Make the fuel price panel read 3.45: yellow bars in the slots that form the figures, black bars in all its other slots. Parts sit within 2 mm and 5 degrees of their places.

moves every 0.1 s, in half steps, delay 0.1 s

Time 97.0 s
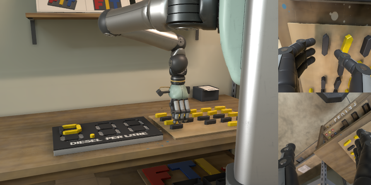C514 R647537488500600500404499528126t500425645i523574647m500574647r477574647e706442447 L540591522500600500471500596040t500530645i523472646m500472646r477472646e476493501

hold
hold
hold
L500516498502500500500t500497500i500503500m500503500r500503500
L500534498t500494500i500507500m500506500r500506500
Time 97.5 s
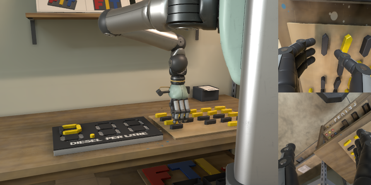C514 R647537488500600500404499528126t500425645i523574647m500574647r477574647e706442447 L540593523500600500471500596040t500530645i523473646m500472646r477472646e476494501

L501534496t500490500i500510500m500509500r500509500
L500524498t500489500i500511500m500511500r500511500
L501514496t500489500i500512500m500511500r500511500
Lt500490500i500505500m500510500r500510500
Lt500496500i500505500m500504500r500504500
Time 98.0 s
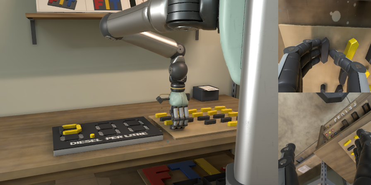C514 R647537488500600500404499528126t500425645i523574647m500574647r477574647e706442447 L540599522500600500471500596014t500517645i523486647m500486646r477486647e477497502

Lt500499500i500501500m500499500r500499500
Lt500496498i500504499m500501499r500501499
L500494498t500492496i500505498m500503498r500503498
L498474498500504500500t500490496m500505498r500506498
L493454496500510500500i500505498
